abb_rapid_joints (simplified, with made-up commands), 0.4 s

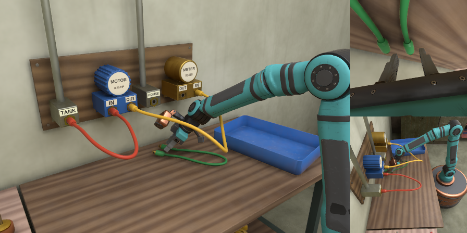R joints 1 9 113 43 32 -79, 807 72 800, 52 36 -77, -69 72 -13, 43. Camera -101 778 1392, 72 -59 -37, -64 -77 -1
MoveAbsJ [0.8,8.6,112.6,43.4,32.3,-79.2], v10, fine, tool0;
g_MoveTo 43.2;

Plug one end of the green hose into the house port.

MoveAbsJ [0.5,11.5,111.6,44.8,33.2,-78.3], v80, fine, tool0;
